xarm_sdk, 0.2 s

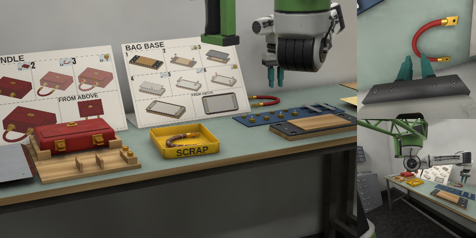R 870 -392 53, 0 0 -100, 36 93 0, 25. Base. Camera -758 1048 563, 82 -50 -28, -53 -85 -4
arm.set_servo_cartesian([869.8, -391.8, 53.3, 179.9, 0.1, 158.6])
arm.set_gripper_position(223)
base.move(0.0, 0.0, 0.0)

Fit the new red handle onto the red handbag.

arm.set_servo_cartesian([858.7, -387.7, 42.7, 179.9, 0.1, 155.4])
base.move(0.0, -0.1, 0.0)
